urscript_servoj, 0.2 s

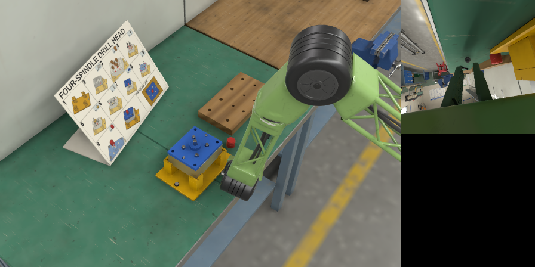R joints -5 51 118 -81 56 -13, 768 -135 29, 4 -82 -57, 100 5 0, 22. Torso joints 657. Base. Camera 633 786 1202, 21 -62 -75, -95 -32 0
servoj([-0.0897, 0.8983, 2.0559, -1.4061, 0.9807, -0.2273])
rq_move(202)
set_torso([0.657])
set_base([0.000, 0.000, 0.0000])

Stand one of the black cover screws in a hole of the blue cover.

servoj([-0.0705, 0.9106, 2.0599, -1.4440, 0.9736, -0.2088])
set_base([0.000, 0.000, 0.0001])
